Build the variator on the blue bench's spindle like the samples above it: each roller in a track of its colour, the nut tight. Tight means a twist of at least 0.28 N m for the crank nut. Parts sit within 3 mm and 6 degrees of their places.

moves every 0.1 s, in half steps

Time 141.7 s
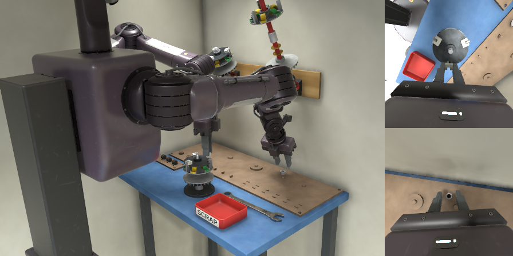C518 R578642570529588537578500438033e548548477 L507618544500600500538500593018e445522575

hold
L499502499500498500500
L500506500500496500500
L500510500500496500500
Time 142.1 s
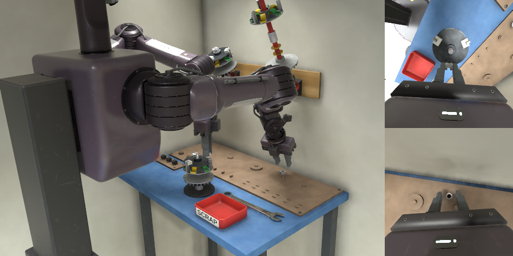C518 R578642570529588537578500438033e548548477 L507618544500600500536500593018e445523575

L500510500
L500510500
L500512497
L500512497
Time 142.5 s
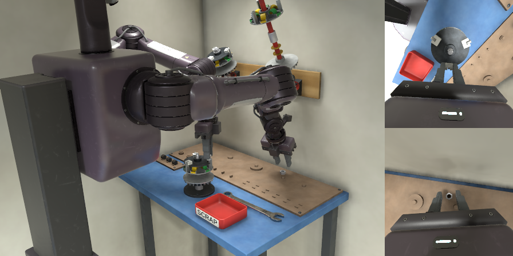C518 R578642570529588536578500438033e548548477 L508621544500600500535500594018e446524575

L499510499
L499508499
L499508499
L499506499
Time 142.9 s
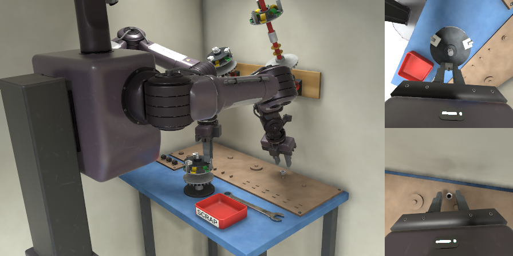C518 R578642570529588537578500438033e548548477 L508624544500600500535500594018e446526575

R499498499
hold
hold
L499500499500500500510
hold
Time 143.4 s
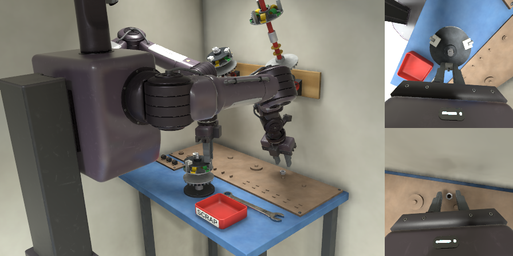C518 R578642570529588536578500438033e547548477 L508624544500600500535500594018e447526575

hold
hold
L497494497
L497484497
